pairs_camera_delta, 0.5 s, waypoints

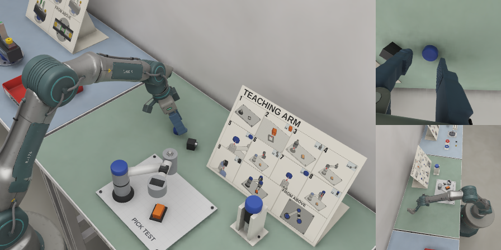R -38 -19 1580, 33 59 73, -30 -67 68, 55. Base. Camera 1134, 0 -71 -70

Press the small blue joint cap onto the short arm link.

position x=+8 y=+15 z=+10 rotation rx=-0.5 ry=+0.6 rz=-0.5
